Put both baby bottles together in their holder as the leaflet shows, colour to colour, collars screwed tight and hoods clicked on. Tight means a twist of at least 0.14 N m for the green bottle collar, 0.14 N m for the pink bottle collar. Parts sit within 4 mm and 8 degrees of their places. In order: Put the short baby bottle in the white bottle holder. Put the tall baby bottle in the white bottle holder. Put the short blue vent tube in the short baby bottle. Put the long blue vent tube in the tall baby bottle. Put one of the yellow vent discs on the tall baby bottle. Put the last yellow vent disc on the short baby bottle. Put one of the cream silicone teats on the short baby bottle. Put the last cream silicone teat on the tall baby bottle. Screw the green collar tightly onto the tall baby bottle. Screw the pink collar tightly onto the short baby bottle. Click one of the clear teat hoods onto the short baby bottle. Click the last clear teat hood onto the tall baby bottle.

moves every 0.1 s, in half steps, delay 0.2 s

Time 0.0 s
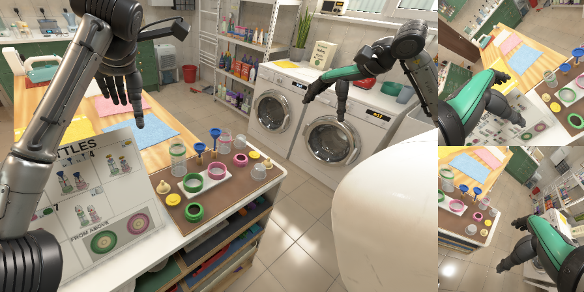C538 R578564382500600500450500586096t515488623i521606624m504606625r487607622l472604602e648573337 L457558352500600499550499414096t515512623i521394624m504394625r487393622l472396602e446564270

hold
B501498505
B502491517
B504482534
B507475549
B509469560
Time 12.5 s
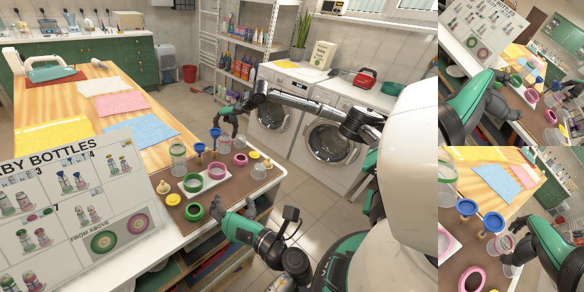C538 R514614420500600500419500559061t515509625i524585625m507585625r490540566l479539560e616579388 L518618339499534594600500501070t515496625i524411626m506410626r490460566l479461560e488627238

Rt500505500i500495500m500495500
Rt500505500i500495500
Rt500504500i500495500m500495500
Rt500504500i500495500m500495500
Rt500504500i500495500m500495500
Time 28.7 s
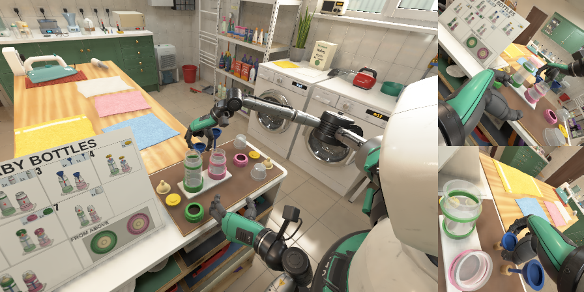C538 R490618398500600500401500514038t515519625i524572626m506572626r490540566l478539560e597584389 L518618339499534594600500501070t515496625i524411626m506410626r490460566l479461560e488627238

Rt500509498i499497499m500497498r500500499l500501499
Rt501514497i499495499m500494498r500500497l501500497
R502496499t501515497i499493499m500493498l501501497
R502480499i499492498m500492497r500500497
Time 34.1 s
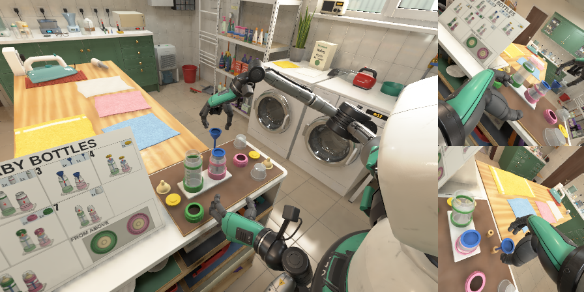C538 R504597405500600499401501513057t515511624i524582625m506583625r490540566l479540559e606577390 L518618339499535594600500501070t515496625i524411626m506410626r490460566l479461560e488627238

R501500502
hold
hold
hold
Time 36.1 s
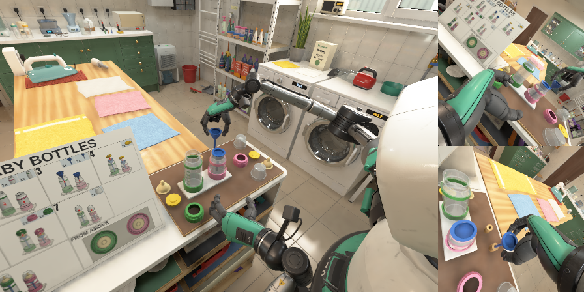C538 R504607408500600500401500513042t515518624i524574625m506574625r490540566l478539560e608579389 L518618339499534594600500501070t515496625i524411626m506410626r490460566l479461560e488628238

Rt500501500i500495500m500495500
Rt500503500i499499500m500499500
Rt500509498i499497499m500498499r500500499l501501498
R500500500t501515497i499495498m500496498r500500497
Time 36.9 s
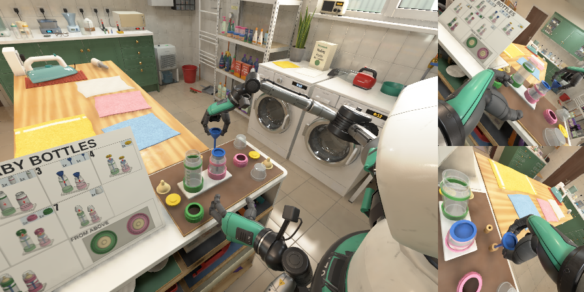C538 R504607408500600500401500512033t515523624i524570625m506570625r490540563l479539557e608579389 L518618339499534594600500501070t515496625i524411626m506410626r490460566l479461560e488628238

R501436496r500500497l500500498
R494424481
R486418465i499493498r500501497l500501498
R477420444
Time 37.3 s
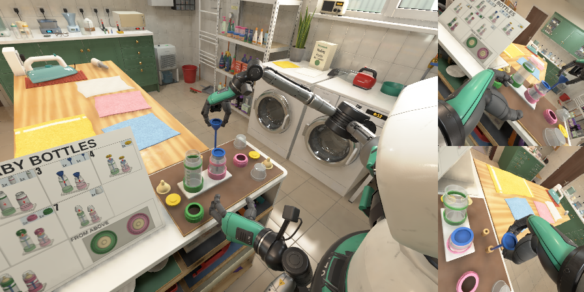C538 R504595408500600500401500513032t515522624i524569626m506569625r490540560l479539554e606577390 L518618339499534594600500501070t515496625i524411626m506410626r490460566l479461560e488628238

R472428429e460470501
R469434420r499501499l500501498
R468438418498500501500
R467440416
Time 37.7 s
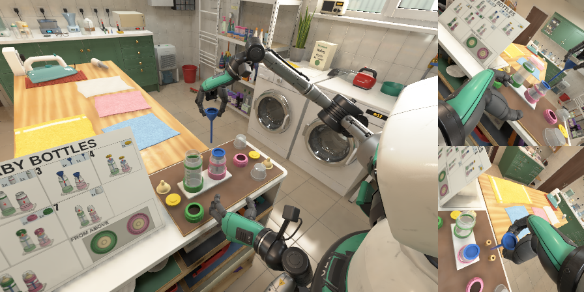C538 R499579396500600501401500513032t515522624i524569625m506569625r490541557l479540552e598572391 L518617339499534594600500501070t515496625i524411626m506410626r490460566l479461560e488627238

R466440419r500501499
R465446417
R467460420
R476492443
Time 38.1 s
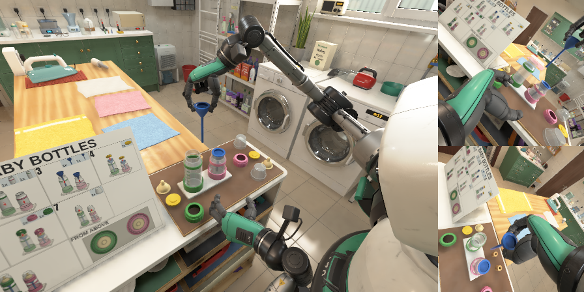C538 R492567378500600500401500513032t515522624i524569625m506569625r490542556l478541551e587566389 L518618339499535594600500501070t515496625i524411626m506410626r490460566l479461560e488627238

R487520468
R496522489
hold
hold
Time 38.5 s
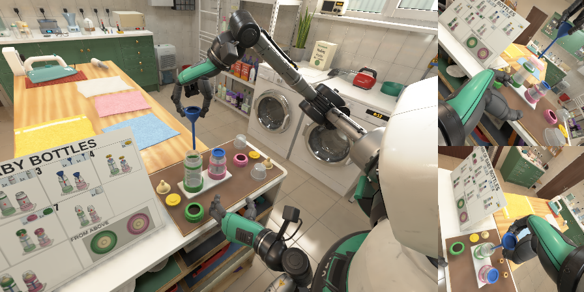C538 R488566368500600500401500513032t515522624i524569625m506569625r490542556l478541551e579564387 L518618339499534594600500501070t515496625i524411626m506410626r490460566l479461560e488627238

hold
hold
R500518500e510502503
R501540502
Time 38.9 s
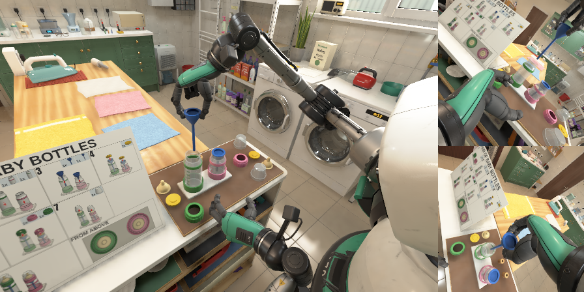C538 R488567368500600500401500513032t515522624i524569625m506569625r490542556l478541551e579564387 L518618339499534594600500501070t515496625i524411626m506410626r490460566l479461560e488627238

R501564502
R500578500
R500586500
R500582500
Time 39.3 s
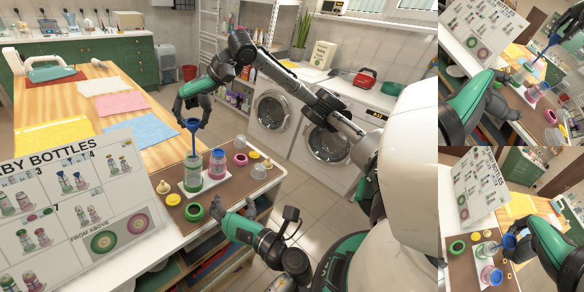C538 R488576368500600500401500513032t515522624i524569625m506569625r490542556l478541551e582567388 L518618339499534594600500501070t515496625i524411626m506410626r490460566l479461560e488627238

R500566500
R500548500
R500536500
R501530497
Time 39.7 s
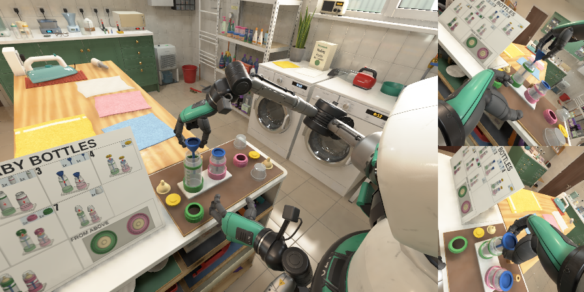C538 R488592368500600500401500513032t515522624i524569625m506569625r490542556l478541551e587575389 L518618339499535594600500501070t515496625i524411626m506410626r490460566l479461560e488627238

R501518497
hold
hold
Rt501510498i500495499m499495498r500501500
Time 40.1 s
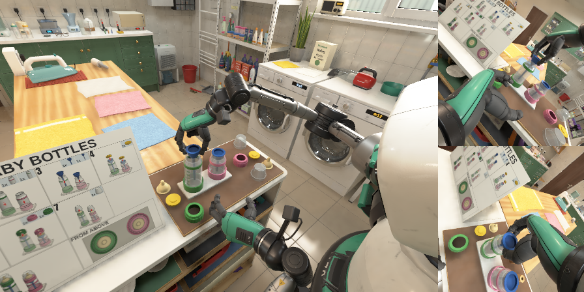C538 R488597368500600500401500513032t515522624i524569625m506569625r490542556l478541551e588578389 L518618339499534594600500501070t515496625i524411626m506410626r490460566l479461560e488627238

Rt500503500i500498500m500498500r500501500
Rt500499500i500501500m500501500r500499500
Rt500499500r500499500
Rt500499500i500502500m500502500
Rt500498500i500502500m500502500
Rt500495500i500507500m500507500r500500501l500499501
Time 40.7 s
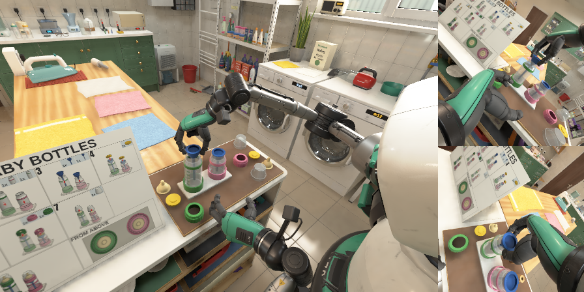C538 R488597368500600500401500513036t515520624i524571626m506571625r490542556l478541551e588578389 L518618339499534594600500501070t515496625i524411626m506410626r490460566l479461560e488627238

Rt500490500i500511500m500511500r500498503l501498503
Rt500492500r500499506l501499505
Rt500496500
Rr500500503l500500502
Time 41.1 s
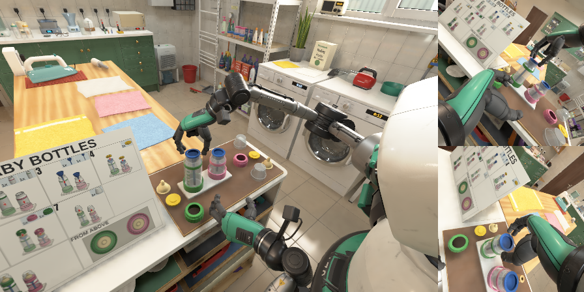C538 R488597368500600500401500513053t515513624i524580626m506580626r490541558l479540553e588578389 L518618339499534594600500501070t515496625i524411626m506410626r490460566l479461560e488627238

Rr500500502l500500502
R500498500500502500500r500500502
R500484500500508500500r500500502l500500502
R499468498500518500500r500500502l500500502e487478500
R496462493499544498500r500500502e472470497
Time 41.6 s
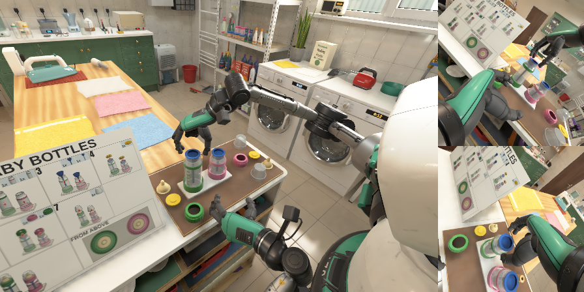C538 R488597368500600500401500513057t515511624i524583626m506583625r490541563l478540557e588578389 L518618339499534594600500501070t515496625i524411626m506410626r490460566l479461560e488627238

R489468487499568498500
R482482477499584498500
R475496470500588500500l501499501
R469508464500588500500e402472461
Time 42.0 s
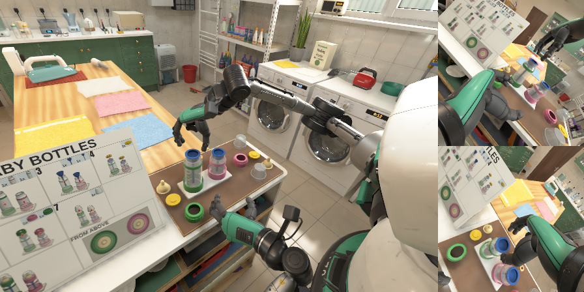C538 R487590367500600499409500541057t515511624i524583626m506583625r490541566l478540559e583573388 L518617339499534594600500501070t515496625i524411626m506410626r490460566l479461560e488627238

R465520459499588498500e404452452
R464536455499588498500e406438441
R464548455501586497500e411442431
R471570463502570499500e428460436
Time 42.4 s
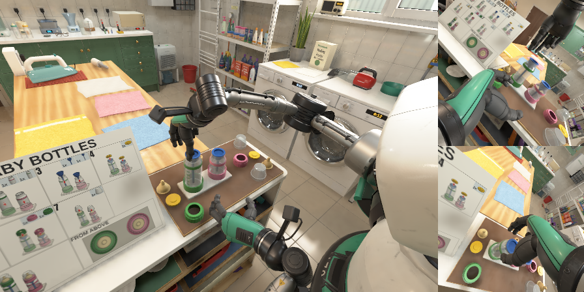C538 R481592360500600499452501587057t515511624i524583626m506583625r490541566l479539560e564567381 L518618339499535594600500501070t515496625i524411626m506410626r490460566l479461560e488628238

R478590474500550500500e450482452
R487600487500528500500e471494470
R497598497e485514488
R501578502e496524499
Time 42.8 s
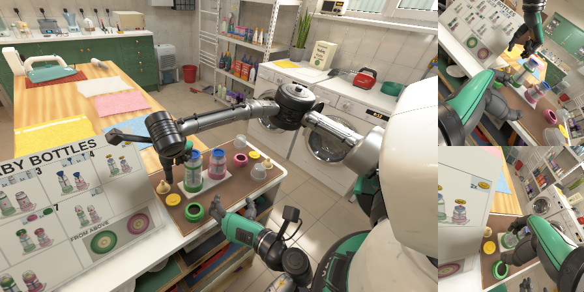C538 R474606352500600500501500600057t515511624i524583626m506583625r490541566l479539560e549558368 L518617339499534594600500501070t515496625i524411626m506410626r490460566l479461560e488627238

R502556499
R499528498
R499510498
hold
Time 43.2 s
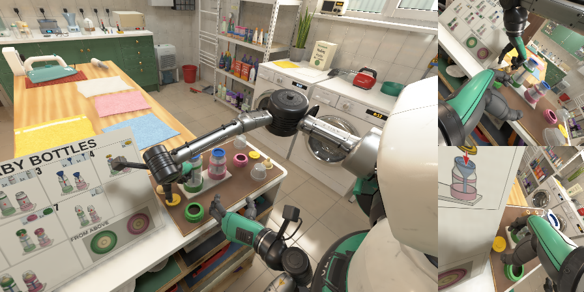C538 R474623352500600500505500600057t515511624i524583626m506583625r490541566l479539560e547562367 L518617339499534594600500501070t515496625i524411626m506410626r490460566l479461560e488627238

hold
hold
R499514503
R496530506
R496538506
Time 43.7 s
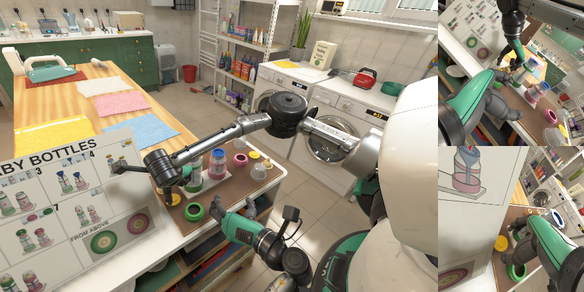C538 R474624352500600500505500600057t515511624i524583626m506583625r490541566l479539560e546563367 L518618339499534594600500501070t515496625i524411626m506410626r490460566l479461560e488627238

R497536503
R500534500
R499528498
R500518500
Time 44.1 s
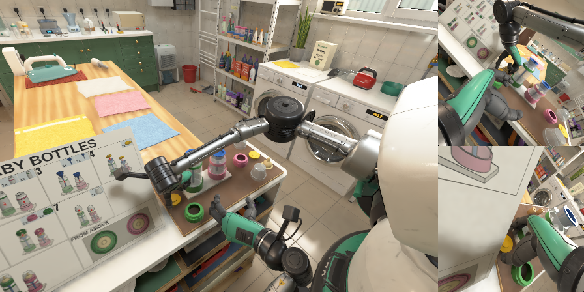C538 R473632353501600500505500600057t515511624i524583626m506583625r490541566l479539560e546566366 L518618339499535594600500501070t515496625i524411626m506410626r490460566l479461560e488627238

hold
hold
Ri499500500
R502506499t500503500i499497500m500498501
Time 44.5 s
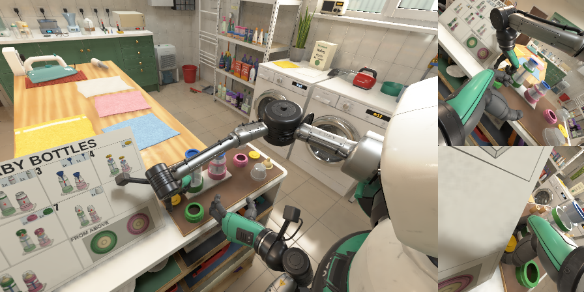C538 R473635353500600501505499600057t515511624i524583626m506582625r490541566l479539560e545568366 L518617339499534594600500501070t515496625i524411626m506410626r490460566l479461560e488627238

R502502499t500505500i500495500m500495500
R502498499
Rt500505500i500495500
R500498500t500504500i500494500m500495500
Rt500504500m500495500
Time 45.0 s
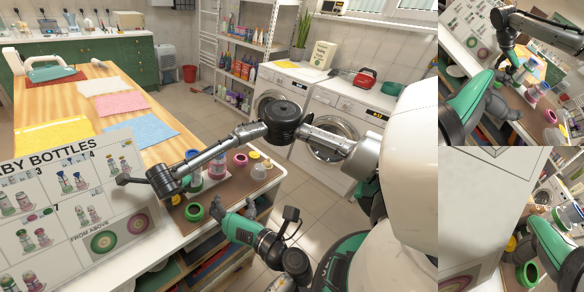C538 R473635353500600500505500600050t515514624i524579626m506580625r490541566l479539560e545568366 L518618339499535594600500501070t515496625i524411626m506410626r490460566l479461560e488627238

Rt500504500i500494500m500495500
Rt500499500i500500499m500495500
Rt500504499i499497499m500499499
Rt501510498i499495499m500498499r500500498l500501498
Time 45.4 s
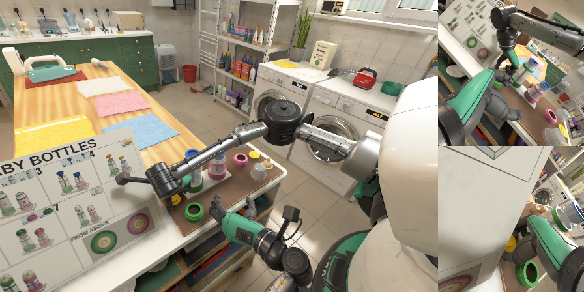C538 R473634353500600500505500600042t515517625i524574626m506574625r490541566l479539560e545568366 L518618339499534594600500501070t515496625i524411626m506410626r490460566l479461560e488627238

Rt501516497i499493499m500496498r500500497l500500497
Ri499492499m500494499r500500497l501500497
Rt501514498i499491499r500500497l501500497
R500496500r500500497
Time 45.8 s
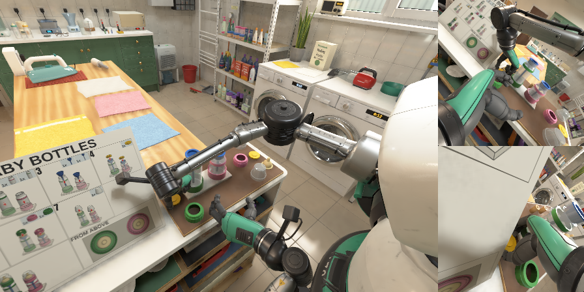C538 R473634353500600500505500600040t515518624i524574625m506574625r490541564l479539557e546568366 L518618339499534594600500501070t515496625i524411626m506410626r490460566l479461560e488627238

R500480500r500500497l500500498e503484501
R502458499r500500497l500500498e503474503
R502430499501496502500e509466508
R500410500500494500500r500501497l500501498e510454505
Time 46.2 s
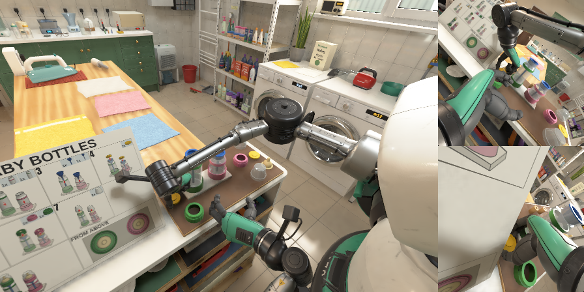C538 R473632353500600500505500600040t515518624i524573626m506573625r490540560l479539555e546567366 L518618339499534594600500501070t515496625i524411626m506410626r490460566l479461560e488627238

R500396500500492500500
R501396497500492500500
R502396499500492500500r499501499l500501499e514442497
R504398505500492500500e519428494 Le499500498
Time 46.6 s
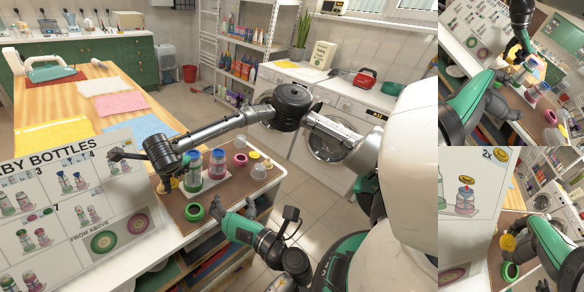C538 R473613353500600500500500600040t515518624i524573626m506573625r490541557l479540552e548558367 L518617339499534594600500501070t515496625i524411626m506410626r490460566l479461560e488627238

R520408521500490500500e537424504
R539428540499490498500r500501499l500501499e556440521
R555462557500490500500
R562496565500492500500
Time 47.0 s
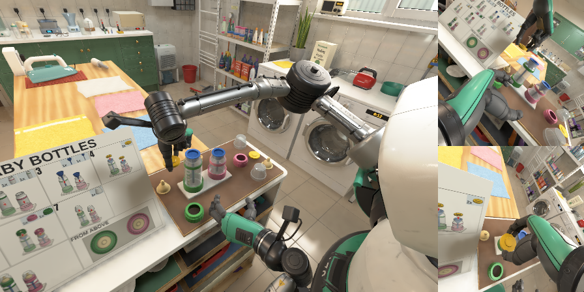C538 R476593355500600500494500600040t515518624i524573626m506573625r490542557l478541551e553544367 L518618339499534594600500501070t515496625i524411626m506410626r490460566l479461560e488627237

R552516554500494500500
R532522533500496500500
R515516514
R503506503
